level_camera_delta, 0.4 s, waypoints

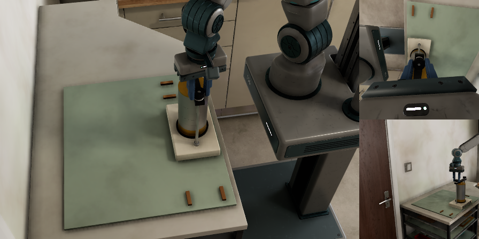R 48 811 775, 0 100 0, -94 0 -33, 28. Base. Camera 1059, 0 76 65, 100 0 0

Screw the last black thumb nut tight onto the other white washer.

R500501499500599500472
